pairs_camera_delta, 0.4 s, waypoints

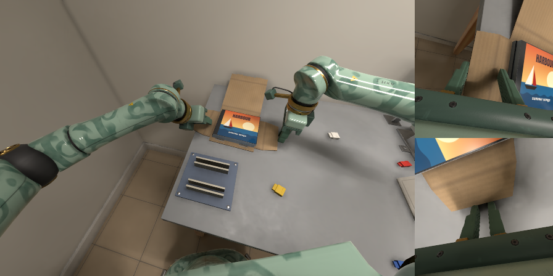R 250 -5 520, 0 64 77, 38 -71 59, 16. L -20 -59 561, 42 11 90, 90 5 -43, 50. Base. Head -9 53. Camera 428, 0 -60 -80

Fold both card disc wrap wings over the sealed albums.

R: position x=-4 y=-5 z=-2 rotation rx=-6.4 ry=-3.4 rz=+1.4 grip=+1 | L: position x=+5 y=-2 z=-6 rotation rx=+0.2 ry=-1.0 rz=+1.3 grip=-2 | base forward=+0 left=+0 turn_left=+0.0
